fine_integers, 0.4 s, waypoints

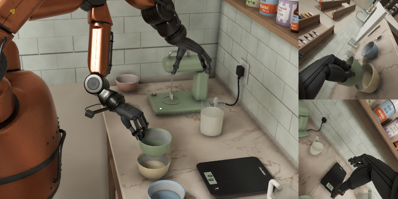R 594 -13 1218, 0 0 -100, 100 0 0, 81, tips 13 -10 103, 18 89 104, 3 90 105, -11 90 102. L 439 -17 1005, 32 -29 -90, -58 69 -43, 0, tips 14 -36 104, 17 -47 106, 3 -43 105, -10 -41 102. Camera 230 -1092 1698, 19 87 -46, 98 -21 1
59424,-1318,121785,-22223,-22205,9,8060,1251,-1033,10330,1776,8897,10428,329,8961,10529,-1056,8988,10219,43853,-1709,100514,-10019,26989,-5854,0,1404,-3621,10408,1735,-4686,10588,340,-4344,10467,-1032,-4130,10154

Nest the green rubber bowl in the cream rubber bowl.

59425,-1308,121783,-22225,-22205,3,8060,1251,-1032,10330,1776,8897,10428,329,8961,10529,-1056,8987,10219,43398,-2702,100530,-9965,26921,-5934,0,1504,-6421,8808,1617,-2583,9568,416,-3636,10067,-999,-3929,10047
